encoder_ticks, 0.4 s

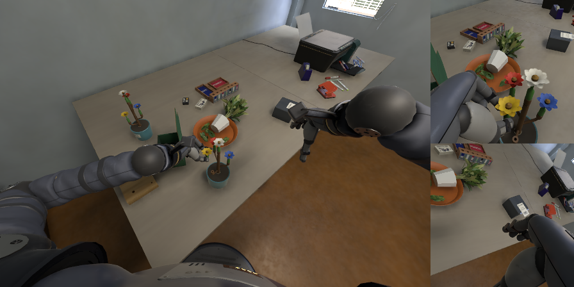R joints 68 55 -55 137 57 -100 69, 440 -192 328, 0 0 -100, 100 0 0, 96, tips 15 -12 123, 21 106 124, 4 106 125, -13 107 122, -28 104 102. L joints 33 51 -56 138 22 -67 98, 432 78 214, 10 -59 -80, -99 -17 1, 0, tips 15 -35 124, 16 -55 125, 7 -45 63, -10 -43 56, -22 -42 51. Torso joints 728. Base. Camera 125 9 682, 61 7 -79, 12 -99 0
2824,2679,1424,3611,2701,912,2833,96,15,-12,123,21,106,124,4,106,125,-13,107,122,-28,104,102,2422,2629,1412,3618,2298,1286,3165,0,15,-35,124,16,-55,125,7,-45,63,-10,-43,56,-22,-42,51,728,0,0,2048

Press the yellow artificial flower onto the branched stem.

2825,2678,1424,3611,2700,912,2834,96,15,-12,123,21,106,124,4,106,125,-13,107,122,-28,104,102,2358,2586,1359,3587,2166,1305,3195,0,17,-49,120,18,-41,120,7,-45,63,-11,-43,55,-22,-42,52,728,0,0,2048
